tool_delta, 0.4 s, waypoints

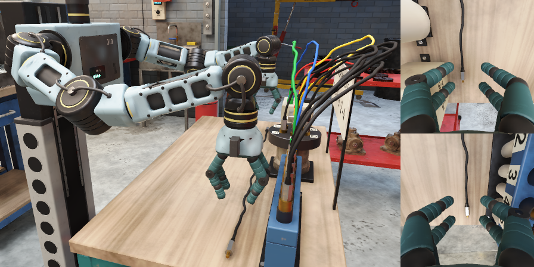R 73 315 550, 1 100 1, 95 -1 -31, 40, tips 19 -28 131, 19 28 131, -19 28 131, -19 -28 131. L 230 314 1129, 0 100 0, -95 0 30, 41, tips 19 29 131, 19 -28 131, -19 -29 131, -19 28 131. Base. Camera 417, 0 34 94, 100 0 0

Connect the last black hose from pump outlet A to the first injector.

R499499517500500499475t500513500i500487500m500488500r500513500 L499500522500499498501t500500500i500499500m500500500r500500500 B500500500
